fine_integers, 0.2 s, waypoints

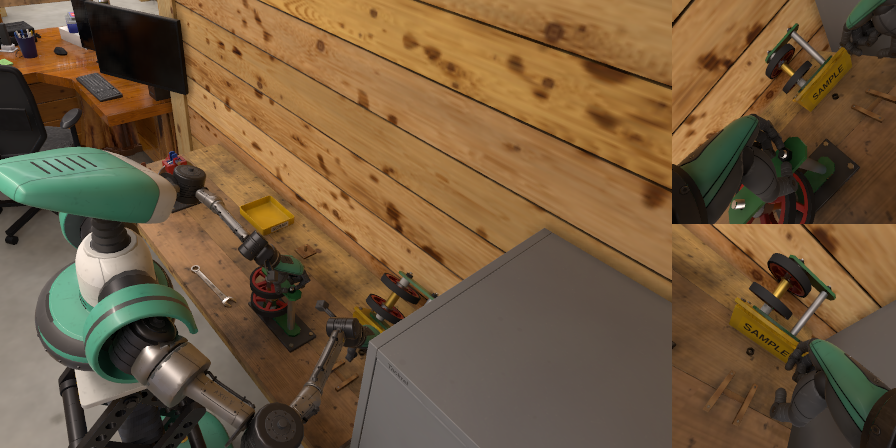R 542 -220 122, -2 1 -100, 98 19 -2, 17, tips 17 25 107, 17 69 108, 6 44 74, -10 40 66, -21 39 60. L 450 27 174, 1 1 -100, -100 8 -1, 10, tips 17 -27 106, 18 -61 107, 6 -43 74, -10 -40 66, -21 -39 60. Base. Camera 6 -877 1218, 42 67 -62, 87 -49 7
54178,-21994,12197,-19889,-23980,82,1696,1696,2459,10653,1741,6949,10754,609,4361,7441,-994,4007,6629,-2149,3904,5997,44965,2745,17427,-21251,23021,-1,970,1723,-2747,10594,1826,-6132,10721,579,-4302,7436,-983,-4031,6575,-2149,-3896,5965,0,0,0

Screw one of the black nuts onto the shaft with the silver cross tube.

54203,-22002,12185,-19890,-23978,85,1714,1699,2444,10658,1741,6963,10761,683,4364,7407,-1000,4012,6559,-2129,3906,6007,44857,2813,17109,-21210,23049,185,0,1875,-4006,10145,2017,-5231,10218,629,-4352,7236,-983,-4031,6375,-2099,-3896,5765,-2,-4,-2
